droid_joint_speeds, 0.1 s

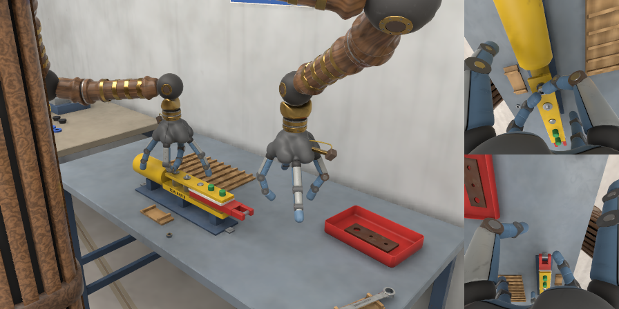R joints 63 85 -129 121 63 -60 -69, 488 -315 201, 0 0 -100, -71 70 0, 79, tips 0 -50 179, 144 0 160, 0 49 179, -144 0 160. L joints 71 38 -115 115 34 -95 -95, 471 154 128, 1 0 -100, 86 51 1, 11, tips 0 15 162, 115 0 177, 0 -15 162, -117 0 176. Torso joints 633. Base. Camera -339 -927 735, 65 65 -38, 71 -71 0

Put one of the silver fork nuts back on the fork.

[0.00, 0.00, 0.00, 0.00, 0.00, 0.00, 0.00, 0.59, 0.000, 0.000, 0.000, 0.000, 0.000, 0.000, 0.000, 0.000, 0.000, 0.000, 0.000, 0.000, 0.00, 0.00, 0.02, 0.02, 0.01, -0.02, 0.00, 0.94, 0.000, 0.040, 0.021, 0.000, 0.000, 0.000, -0.003, -0.062, 0.032, 0.000, 0.000, 0.000, 0.001, 0.000, 0.000, 0.00]
